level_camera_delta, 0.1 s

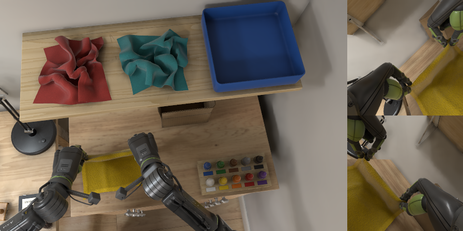R -96 955 215, -3 97 26, -46 -24 86, 0, tips 15 36 125, 23 51 126, 8 52 126, -10 43 56, -22 42 51. L -279 954 180, -2 96 26, -7 26 -96, 0, tips 15 -36 125, 26 -49 125, 6 -51 125, -10 -43 56, -22 -42 51. Base. Camera 1044, 1 95 32, 100 -1 0

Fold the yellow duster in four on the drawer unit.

R501499500501500500499t503533485i496483493m496485491r500500500l501499501 L499500500500500500501t503466484i492516493m499514491r500500500l501500500 B500500500
